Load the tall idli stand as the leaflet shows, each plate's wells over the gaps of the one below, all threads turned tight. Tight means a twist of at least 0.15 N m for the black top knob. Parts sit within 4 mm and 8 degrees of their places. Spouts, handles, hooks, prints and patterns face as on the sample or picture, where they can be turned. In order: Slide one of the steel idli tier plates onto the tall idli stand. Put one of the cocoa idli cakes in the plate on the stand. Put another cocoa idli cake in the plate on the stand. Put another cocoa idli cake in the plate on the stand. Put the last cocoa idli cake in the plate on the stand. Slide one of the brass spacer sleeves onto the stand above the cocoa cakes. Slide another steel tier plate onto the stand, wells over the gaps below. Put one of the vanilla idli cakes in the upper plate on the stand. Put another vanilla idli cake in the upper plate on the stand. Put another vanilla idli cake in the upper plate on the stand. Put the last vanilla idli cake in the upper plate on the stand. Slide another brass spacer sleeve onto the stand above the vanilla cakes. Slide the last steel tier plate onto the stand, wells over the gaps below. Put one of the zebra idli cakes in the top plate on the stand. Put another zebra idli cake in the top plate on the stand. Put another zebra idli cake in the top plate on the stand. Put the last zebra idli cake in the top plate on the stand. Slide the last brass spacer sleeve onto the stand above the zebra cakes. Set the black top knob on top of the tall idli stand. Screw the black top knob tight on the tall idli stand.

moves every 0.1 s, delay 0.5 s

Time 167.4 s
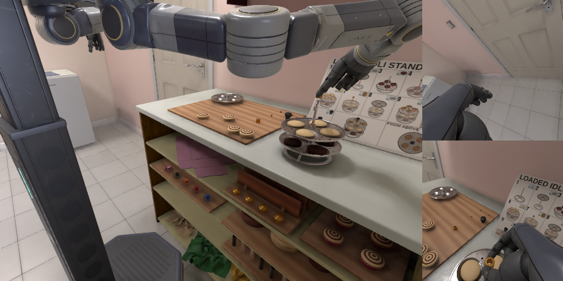C526 R579538402456586524547500588004t516534624i516561625m507545563r490543556l478542550e519503342 L358516546500600500499500400096t515512623i521394624m504394625r487393622l472396602e426480505

R498504498
R499505499
R499505500
R498503500
R498501500
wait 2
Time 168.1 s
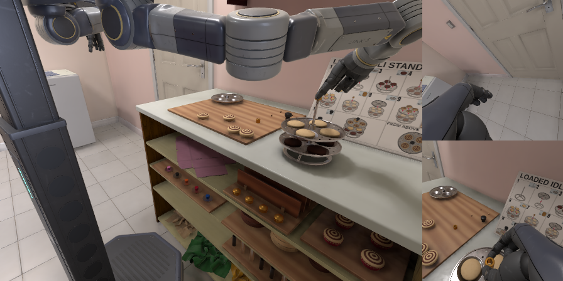C526 R579539401456586524547500588004t516534624i516561625m507545563r490543556l478542550e518504342 L358516546500600500499500400096t515512623i521394624m504394625r487393622l472396602e426480505

hold
R499504500
R499509500e500502501
R498513500e499503500
R498516499
R498521500
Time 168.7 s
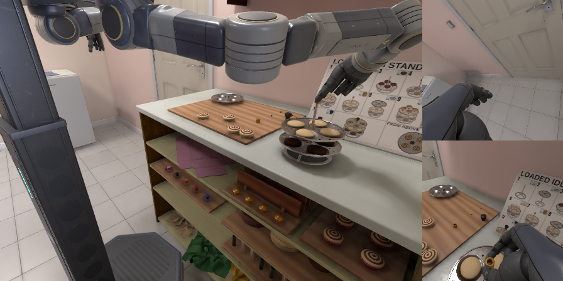C526 R579541401456586524547500588004t516534624i516561625m507545563r490543556l478542550e518505342 L358516546500600500499500400096t515512623i521394624m504394625r487393622l472396602e426480505

R499523500
R499520500
R499514500
R498508500
R498505500
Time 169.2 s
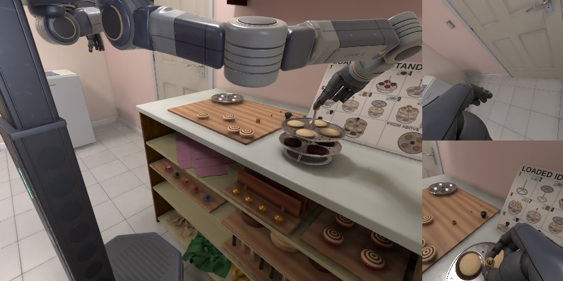C526 R579547401456586524547500588004t516534624i516561625m507545563r490543556l478542550e518507342 L358516546500600500499500400096t515512623i521394624m504394625r487393622l472396602e426480505

hold
hold
R499499499
hold
Rt499508498i501492498
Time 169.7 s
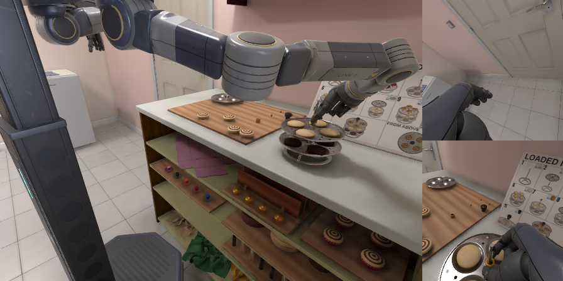C526 R579557401456586524547500588004t516534624i516561625m507545563r490543556l478542550e518513343 L358516546500600500499500400096t515512623i521394624m504394625r487393622l472396602e426480505

R498499500t500503499i501497499
R498500500t500499500i500501500
Rt501498500i500502500
Rt500497500i499503500
Rt500496500i500504500
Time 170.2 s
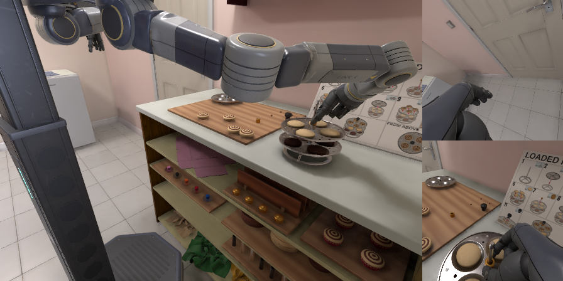C526 R579558401456586524547500588004t516534624i516561625m507545563r490543556l478542550e518513343 L358516546500600500499500400096t515512623i521394624m504394625r487393622l472396602e426480505

R499497500t500493500i500506500m500498503r500498504l500499503
R499490500t500494500m500499503r500499504
R498480500m500500506r500498507l501498506e501488497
R498466500m500500506r500500504l501499503e501482496
R496457502m499500506r500500503e500479495
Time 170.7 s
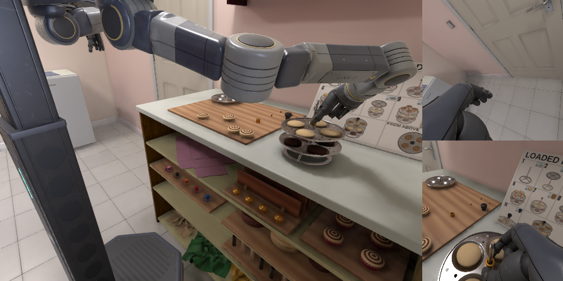C526 R579558401456586524547500588007t516532624i516563625m507545563r490543556l478542550e518513343 L358516546500600500499500400096t515512623i521394624m504394625r487393622l472396602e426480505

R485460512500502500500m500499504r500500502l500500502
R472470522500503500500m500500502r500500502
R463487530500504500500m500500502r500500502
R459501534500505500500l501500502e485505484
R457506536501505500500r500499501e487505487
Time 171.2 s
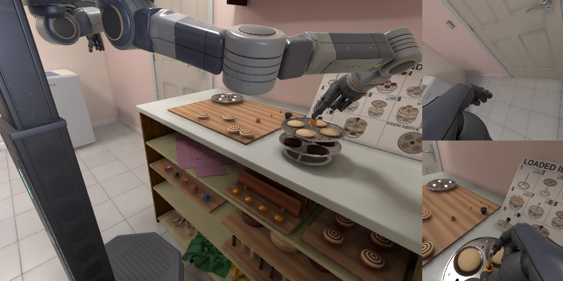C526 R579550401456587524548500588017t515524624i515569625m507544569r490541562l478539556e518509342 L358516546500600500499500400096t515512623i521394624m504394625r487393622l472396602e426480505

R458507536501504500500r500499501e490505491
R460507538501505500500e496503497
R462507541500505500500e502497501
R467508544500505500500e510495509
R472508547500505500500e517491516
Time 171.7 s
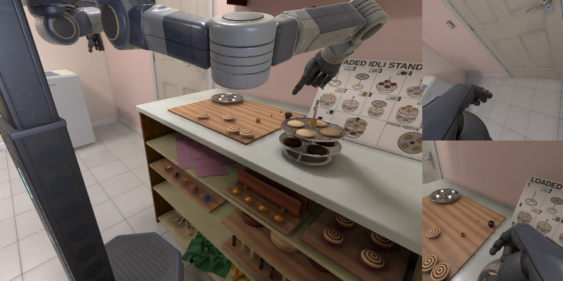C526 R565538414458587526553501585017t515524624i515570625m506543574r490541565l478539558e512506334 L358516546500600500499500400096t515512623i521394624m504394625r487393622l472396602e426480505

R477507549501505500500e522488523
R482508551501505500500
R487508552500505500500
R490507553500505500500
R492507553500505500500
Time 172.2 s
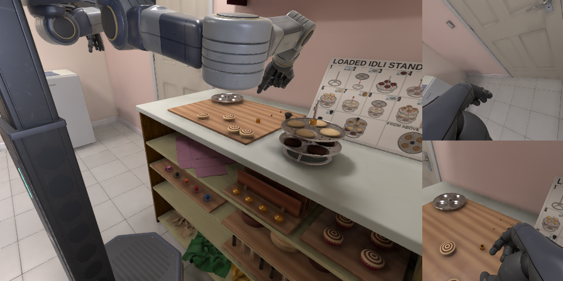C526 R545543437460587530560500580017t515524624i515570625m506543574r490540566l479539559e511506333 L358516546500600500499500400096t515512623i521394624m504394625r487393622l472396602e426480504

R492508553500506500500e520494550
R492507553501506500500e516496553
R492508553501505500500e512498556
R493508552500505499500e507503555
R493506553500506499500e502506556
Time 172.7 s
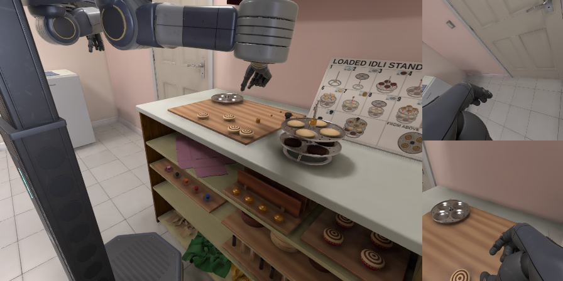C526 R537547463462587533566500575017t515524624i515570625m506543574r490540566l479539559e525500351 L358516546500600500499500400096t515512623i521394624m504394625r487393622l472396602e426480504

R492507553500506500500e497506557
R492509552500505500500e493506555
R493509552500505499500e488508556
R493508553500506499500e483508554
R493508552501506500500e478508555
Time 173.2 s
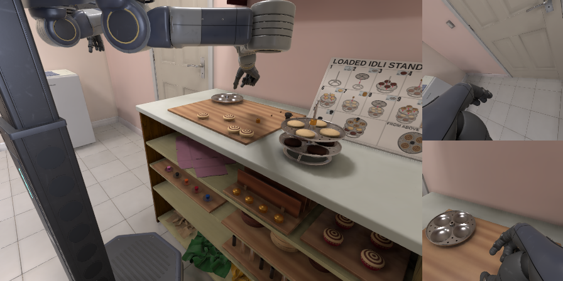C526 R533552496466587537573500568017t515524624i515570625m506543574r490540566l479539559e533498380 L358517546500600500499500400096t515512623i521394624m504394625r487393622l472396602e426481504

R493511550501506500500e473510552
R495519543500506500500e469513548
R496526533500505500500
R498525517500504500500
R500520505500503499500
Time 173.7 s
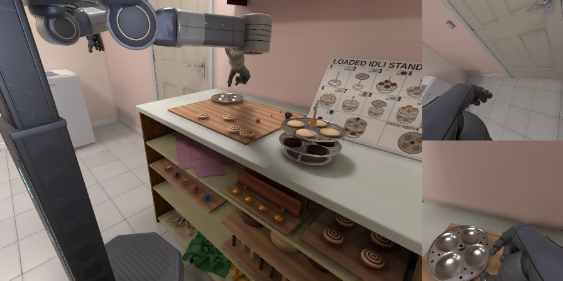C526 R529557526470587539579500561017t515524624i515570625m506543574r490540566l479539559e528502411 L358516546500600500499500400096t515512623i521394624m504394625r487393622l472396602e426480505

R502511498
R501504497
hold
hold
hold
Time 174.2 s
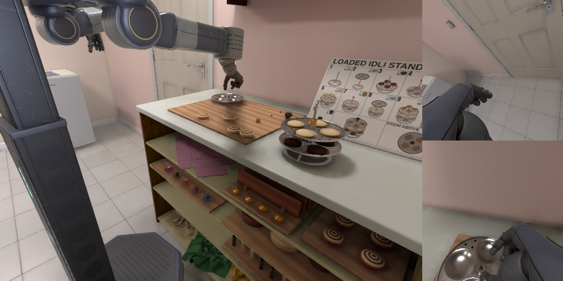C526 R526567547473587542584501554017t515524624i515570625m506543574r490540566l479539559e515508433 L357517547500600500499500400096t515512623i521394624m504394625r487393622l472396602e426480505

hold
R500499497
R501499496
R501499497
hold
hold
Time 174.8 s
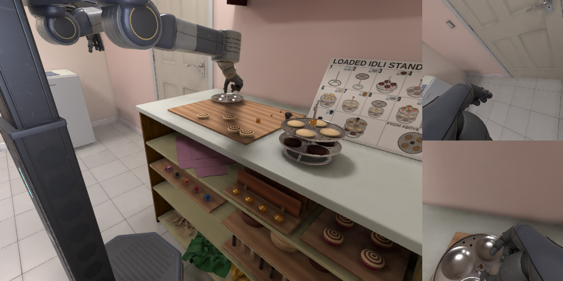C526 R527570547474587542585500553017t515524624i515570625m506543574r490540566l479539559e513510434 L358517547500600500499500400096t515512623i521394624m504394625r487393622l472396602e426480505

R498504501
R496508503
R495511504
R495512504
R496511504
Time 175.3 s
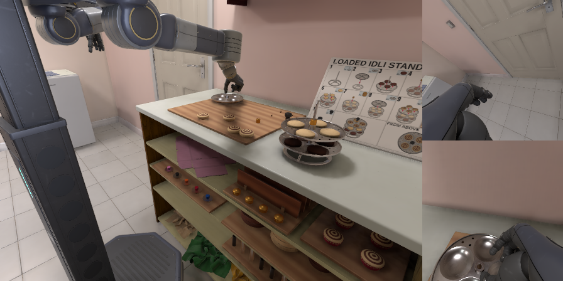C526 R527570547474587542585500552017t515524624i515570625m506543574r490540566l479539559e514510433 L358517546500600500499500400096t515512623i521394624m504394625r487393622l472396602e426480505

R496508503
R498504500
hold
R500499498
hold
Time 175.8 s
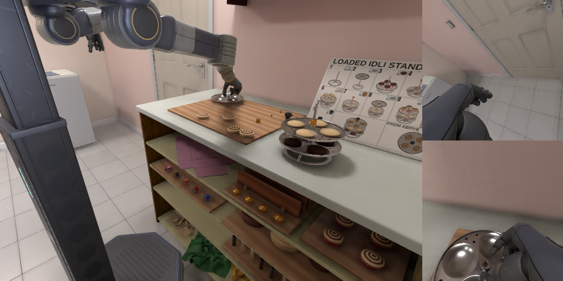C526 R525576550474587542585500553017t515524624i515570625m506543574r490540566l479539559e510513436 L358517547500600500499500400096t515512623i521394624m504394625r487393622l472396602e426480505

Rt500503500i500497500
Rt500504500i500496500
Rt500504500
Rt500504500i500496500
Rt500503500i500496500
Rt500503500i500496500
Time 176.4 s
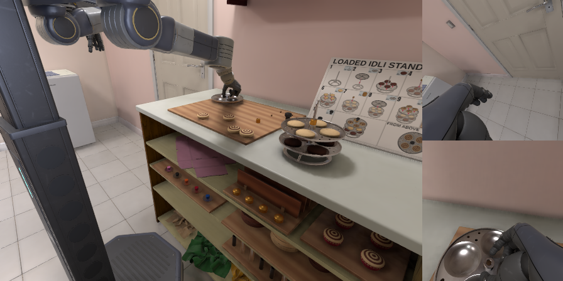C526 R525578551474587542585500553017t515524624i515570625m506543574r490540566l479539559e508514438 L358517546500600500499500400096t515512623i521394624m504394625r487393622l472396602e426480505

Rt500504500i500496500
Rt499499500i500495500
Rt500503499i500497499
Rt500509497i501492497m500500497r500500498l500500498
Rt501515496i502488496r500500497
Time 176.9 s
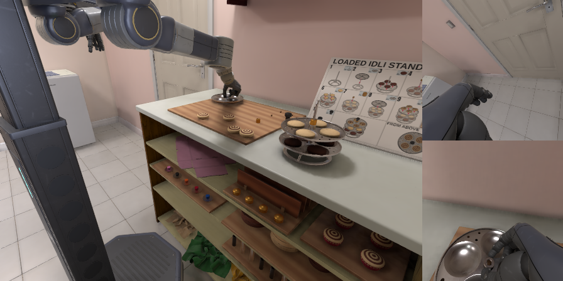C526 R525578551474587542585500553009t516530624i516564625m506543574r490540566l479539559e508514438 L358517546500600500499500400096t515512623i521394624m504394625r487393622l472396602e426480505

Rt501514496i502488496m500500497r500500497l501500497
Rt501514496i502488496m500500497r500500497
Ri502487496m500500497r500500497l501501498
Rm500500497r500500497l500500498
hold
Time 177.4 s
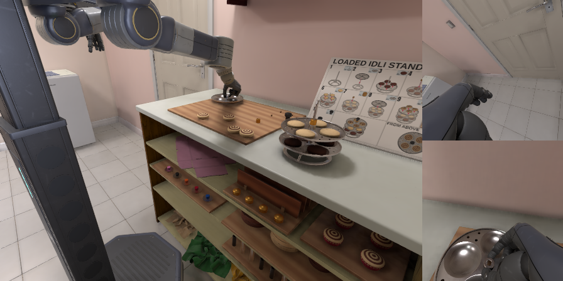C526 R525578551474587542585500553007t515530624i516561625m506543574r490540566l479539559e508514438 L358517547500600500499500400096t515512623i521394624m504394625r487393622l472396602e426480505

Rt502514496m500500497r500501497l500500498
R499497498
R499490498m500500497r500501498l500501498
R500479498e505489499
R501466495m500501498r499501498l500501498e511480496
R502456490
R506455478500502501500
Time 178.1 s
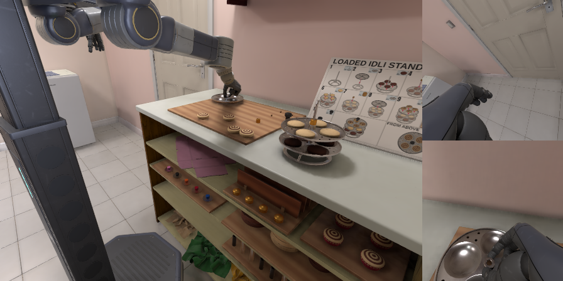C526 R525578551474587542585500553006t515531624i516561625m507544567r490540559l479540554e508514438 L358517547500600500499500400096t515512623i521394624m504394625r487393622l472396602e426480505

R511460466500503501500t502513496m500500499r500502499l500501500
R516471456500504500500e529480460
R518480450500505500500e526483458
R518487448500505500500e523487454
R518489448500504501500
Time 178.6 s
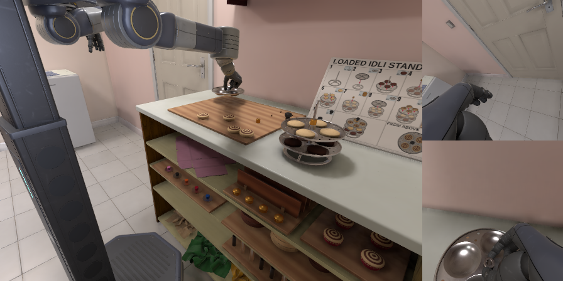C526 R525564549474587542585500552006t515532624i516561625m507545564r490542556l478541551e513506435 L358517547500600500499500400096t515512623i521394624m504394625r487393622l472396602e426479505

R518491447499504501500
R518487448500504500500e511492452
R518489448500505500500e507490452
R518489448500505501500e503489453
R518490448500504501500e500493452
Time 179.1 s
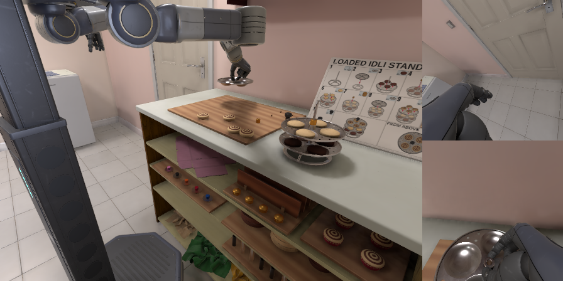C526 R534549526478586545589499545006t515532624i516561625m507545563r490543556l478542551e528496412 L358516546500600500499500400096t515512623i521394624m504394625r487393622l472396602e426479505

R518489449500504500500e496491453
R518489448500505500500
R517489448499505500500
R518487449500504500500e486491456
R518489449500504500500e483491457
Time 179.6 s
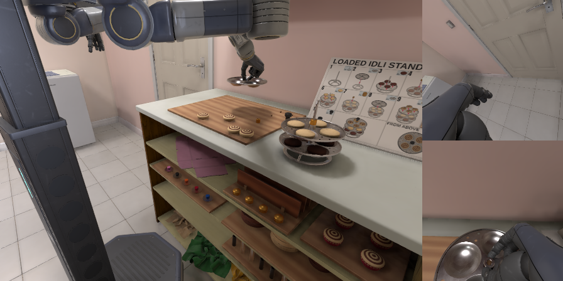C526 R544544498482586547593500537006t515532624i516561625m507545563r490543556l478542551e533491385 L358517546500600500499500400096t515512623i521394624m504394625r487393622l472396602e426480505

R518489449500505500500e480492458
R517489449500505500500e478494462
R517489449500504500500e476495465
R518489449500504500500e475496468
R518491449500505500500e474498470
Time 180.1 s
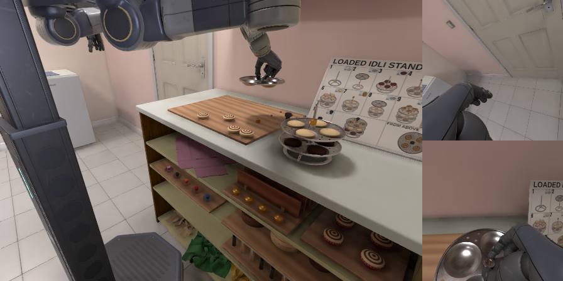C526 R554538469486586548596500528006t515532624i516561625m507545563r490543556l478542551e528487358 L358516546500600500499500400096t515512623i521394624m504394625r487393622l472396602e426480505

R518493448500505500500
R518495448500505500500
R518497448500504500500e476507479
R517499450499504500500
R515499454499504500500
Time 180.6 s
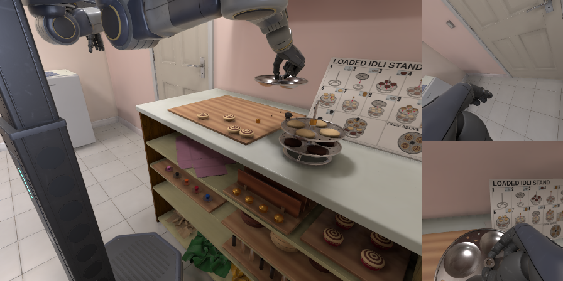C526 R563533444490586549598500521006t515532624i516561625m507545563r490543556l478542551e514483337 L358516546500600500499500400096t515512623i521394624m504394625r487393622l472396602e426480505

R511500465500503500500e490538491 Le500500500
R508502476500502500500e497564499
R504507486500502500500e500549504
R501508494e500520503
R499504498e500506501
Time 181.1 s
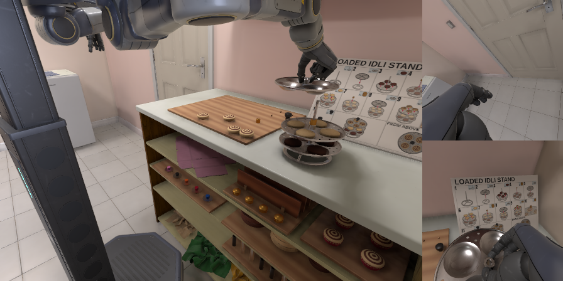C526 R574531413495587550599500511006t515532624i516561625m507545563r490543556l478542551e500487323 L358516546500600500499500400096t515512623i521394624m504394625r487393622l472396602e426480504

hold
hold
hold
hold
hold
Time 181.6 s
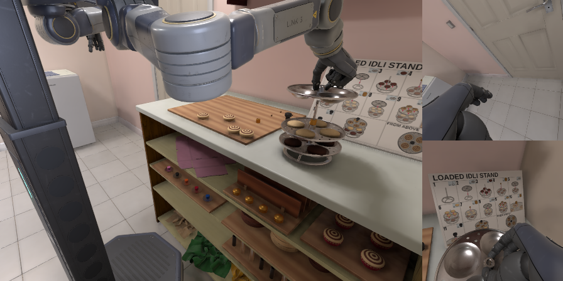C526 R579534401496586550600500507006t515532624i516561625m507545563r490543556l478542551e496507322 L358516546500600500499500400096t515512623i521394624m504394625r487393622l472396602e426480505

R498499501
R497498502
hold
hold
hold
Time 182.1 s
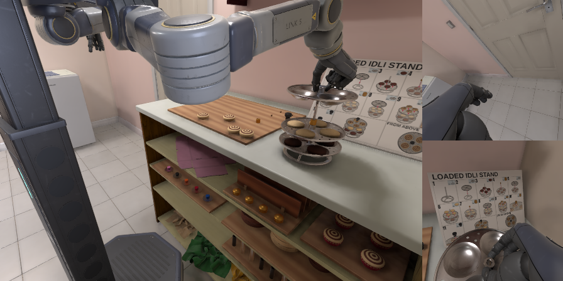C526 R579534400497587550600500507006t515532624i516561625m507545563r490543556l478542551e496508322 L358516546500600500499500400096t515512623i521394624m504394625r487393622l472396602e426480505

R499501499
R499503499
R499504499
R498504499
R498504499
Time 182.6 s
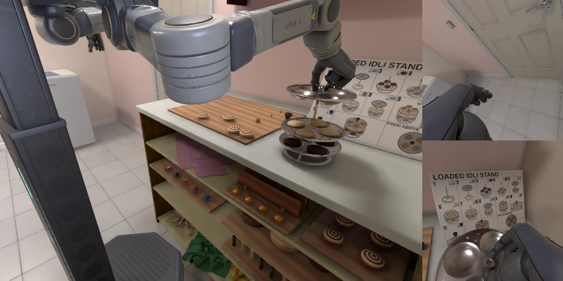C526 R578534401497587550600500507006t515532624i516561625m507545563r490543556l478542551e496507322 L358516546500600500499500400096t515512623i521394624m504394625r487393622l472396602e426480504

R498504500e500508502
R499502500
hold
hold
hold
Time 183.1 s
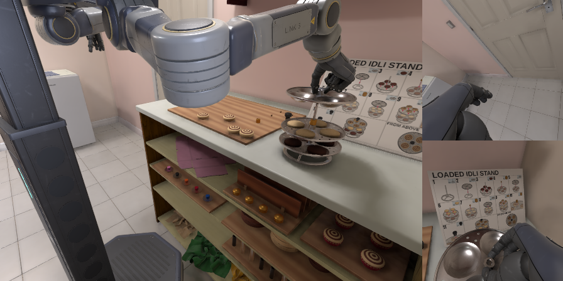C526 R579536401496586550600500507006t515532624i516561625m507545563r490543556l478542551e496509322 L358516546500600500499500400096t515512623i521394624m504394625r487393622l472396602e426480504

R498504499
R498510500500501500500e499514503
R498516500e498523506
R498519500500502500500e497525507
R498518499e496523507
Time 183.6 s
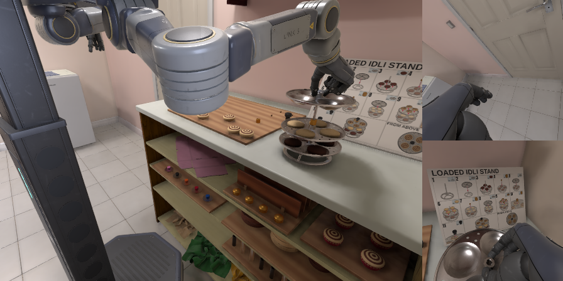C526 R579538401496587550600500507006t515532624i516561625m507545563r490543556l478542551e496511322 L358516546500600500499500400096t515512623i521394624m504394625r487393622l472396602e426480505

R498515499500501500500e496520507
R499510499e497514505
R499507500e499509504
R498503500
hold
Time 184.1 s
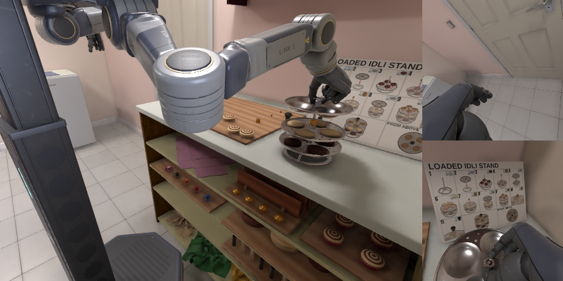C526 R579544401497587550600500505006t515532624i516561625m507545563r490543556l478542551e494519324 L358516546500600500499500400096t515512623i521394624m504394625r487393622l472396602e426480504

hold
hold
R499499500t501507498i501493498
Rt501500500i500499500
Rt500499500i500502500
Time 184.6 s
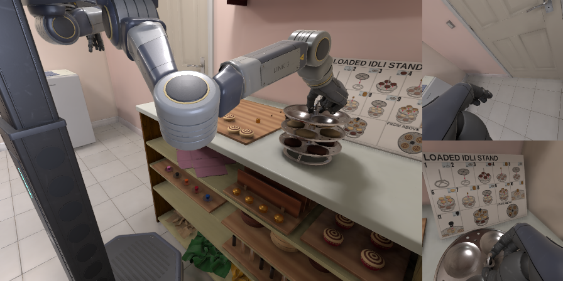C526 R578550401498586550600500504006t515532624i516561625m507545563r490543556l478542551e493526327 L358516546500600500499500400096t515512623i521394624m504394625r487393622l472396602e426480505

Rt500498500i500503500
Rt500497500i500504500
hold
Rm500499502r500499502l500499501
Ri500501500m500499506r500498504l501498503
Rm500498507r500496505l501498506
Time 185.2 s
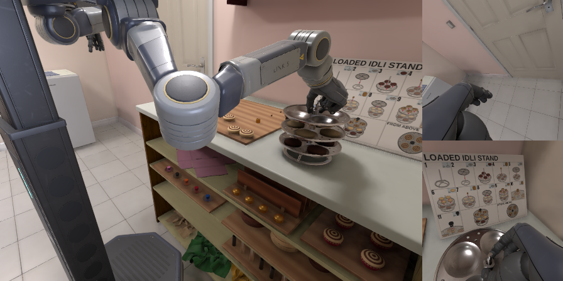C526 R578550401498587550600500504008t516530624i515562626m507545563r490543556l478542551e493526327 L358516546500600500499500400096t515512623i521394624m504394625r487393622l472396602e426480505

Rm500500505r500499506l500499504
Rm500500502r500500504l500500502
Rm500500502r500501503l500500502
Rm500500502r500500502
R499495499t500492500i500508500r500500502
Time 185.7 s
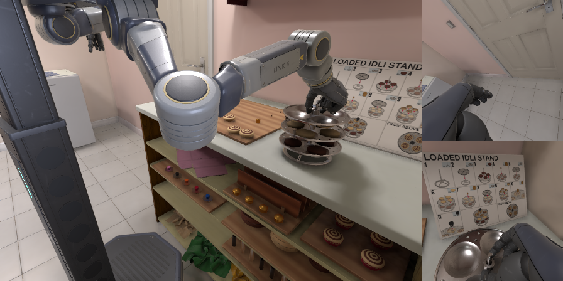C526 R578550401498587550600500504012t515527624i516567626m507543567r490542559l478540553e493526327 L358516546500600500499500400096t515512623i521394624m504394625r487393622l472396602e426480505

R499487499t500483500i500516500m499500502l501500501
R495478504t500478500i500521500m499500502
R489471512499499499500m500501502
R481477522498497499500l500499501e511484500
R473494532497496499500e510491503
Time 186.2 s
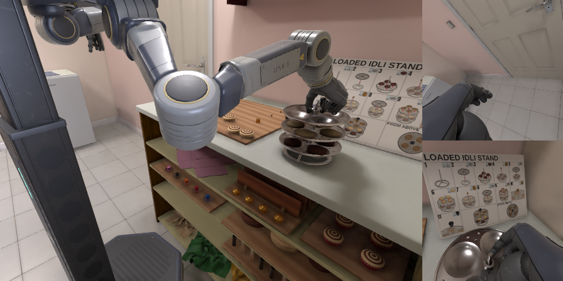C526 R578550401498587550600500504013t515527624i516567626m507543572r490541565l478540558e493526327 L358516546500600500499500400096t515512623i521394624m504394625r487393622l472396602e426480505

R468507538496495499500e511500508
R466512540496495500500e513504511
R466514539496495500500e515504513
R467514539497495499500e517504516
R467513539497495499500e520504521
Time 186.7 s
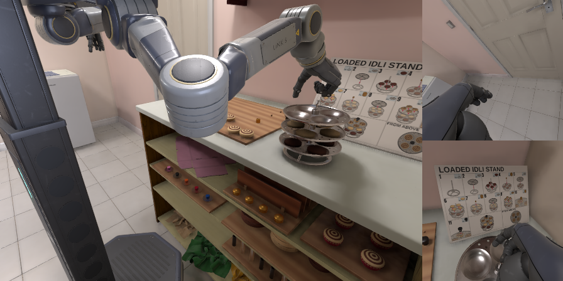C526 R573540408497588548600499507047t515504624i515589626m506544574r490541566l479539559e496521326 L358516546500600500499500400096t515512623i521394624m504394625r487393622l472396602e426480505

R467513539496495499500e522505525
R467513539496495499500e524504530
R467514540496495499500e525504533
R467514539496495499500e524505537
R467513539497495499500e522506541
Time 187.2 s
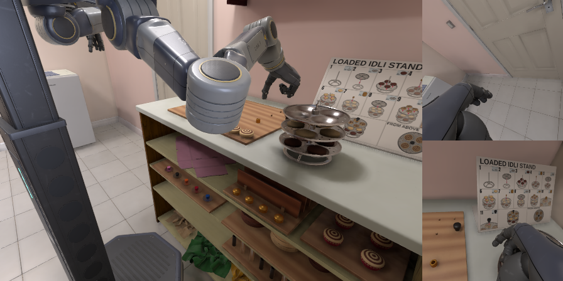C526 R555547430494591541599499516048t515503624i516589626m506544574r490541566l478539560e503522332 L358516546500600500499500400096t515512623i521394624m504394625r487393622l472396602e426480504

R467514539497495499500e520505544
R467516538496495499500e517505548
R471520534496495499500e511507543
R477526527496495500500e505509532
R485527517497496500500e500509521
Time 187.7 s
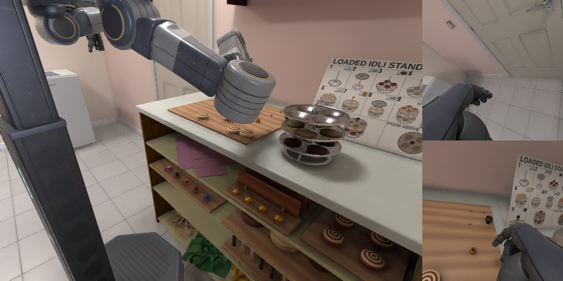C526 R538555452492594533597499526048t515503624i516590626m506544574r490541566l478539560e516525348 L358516546500600500499500400096t515512623i521394624m504394625r487393622l472396602e426480505

R493522507498497499500
R498513501
R499505499500499500500
hold
hold
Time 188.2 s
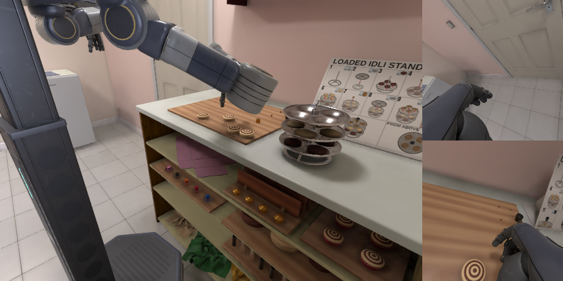C526 R523567470490596526594500535048t515503624i516590626m506544574r490541566l478539560e524528371 L358517547500600500499500400096t515512623i521394624m504394625r487393622l472396602e426480505

hold
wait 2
R500499499
hold
R500499499
hold
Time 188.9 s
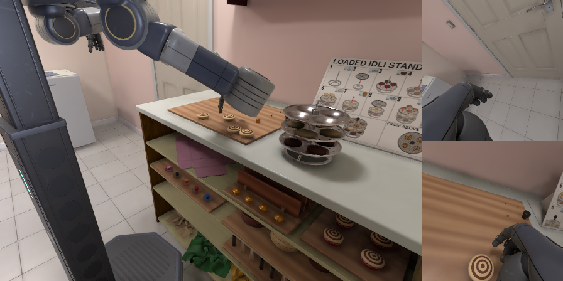C526 R522572471490597524593500537048t515503624i516590626m506544574r490541566l478539560e523531373 L358516546500600500499500400096t515512623i521394624m504394625r487393622l472396602e426480505

hold
R499504499t500506500i500496500
R499510500
R498513501
R498513502t499505500i499496500
R498512502
R499510501t500504500i500497500e499502502
R499505500t500503500i500496500
R499501499t500503500i500496500
